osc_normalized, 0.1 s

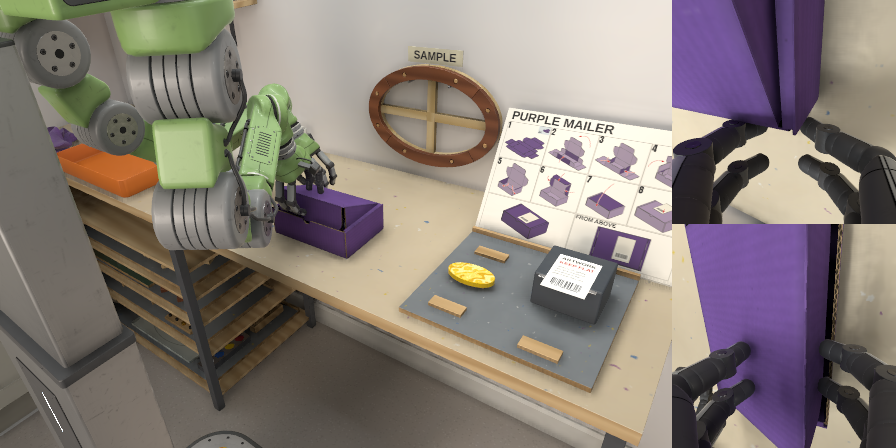R 489 28 108, 35 1 -94, -94 -2 -35, 56, tips 19 -35 146, 18 37 147, -18 37 147, -18 -35 146. L 633 103 60, 15 -40 -90, 5 92 -40, 26, tips 18 21 147, 18 -21 147, -18 -21 147, -18 21 147. Base. Camera -288 -741 682, 65 56 -51, 63 -78 -7

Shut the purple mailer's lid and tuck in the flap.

[-0.006, 0.000, -0.011, -0.002, 0.037, 0.002, 0.19, 0.000, 0.014, 0.000, 0.000, -0.017, -0.006, 0.000, -0.013, -0.006, 0.000, 0.012, -0.001, 0.000, 0.000, 0.000, 0.000, 0.000, 0.000, 0.59, 0.000, 0.000, 0.000, 0.000, 0.000, 0.000, 0.000, 0.000, 0.000, 0.000, 0.000, 0.000, 0.000, 0.000, 0.000]
